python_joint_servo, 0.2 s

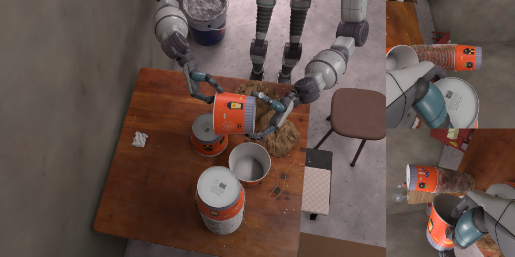R joints 38 42 -14 106 80 -54 99, 740 -196 418, 22 98 3, 70 -14 -70, 0, tips 24 52 149, 31 69 150, 6 69 148. L joints 39 15 -26 94 70 -26 83, 790 -65 364, 20 -91 35, -88 -1 48, 119, tips 13 18 148, 31 -135 147, 4 -136 148. Torso joints 527. Camera 1406 -39 1619, -38 -17 -91, -20 98 -10
right.servo_j([0.667, 0.740, -0.237, 1.858, 1.391, -0.942, 1.724])
right.gripper.move(0.000)
right.move_thumb(0.024, 0.052, 0.149)
right.move_index(0.031, 0.069, 0.150)
right.move_middle(0.006, 0.069, 0.148)
left.servo_j([0.674, 0.253, -0.457, 1.643, 1.229, -0.452, 1.442])
left.gripper.move(0.119)
left.move_thumb(0.013, 0.018, 0.148)
left.move_index(0.031, -0.135, 0.147)
left.move_middle(0.004, -0.136, 0.148)
torso.move(0.527)

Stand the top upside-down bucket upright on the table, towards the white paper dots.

right.servo_j([0.669, 0.775, -0.245, 1.885, 1.349, -0.966, 1.764])
right.move_thumb(0.025, 0.063, 0.144)
right.move_index(0.031, 0.062, 0.147)
right.move_middle(0.006, 0.063, 0.145)
left.servo_j([0.667, 0.288, -0.445, 1.654, 1.293, -0.456, 1.407])
left.move_thumb(0.015, 0.026, 0.144)
left.move_index(0.031, -0.145, 0.140)
left.move_middle(0.005, -0.144, 0.142)
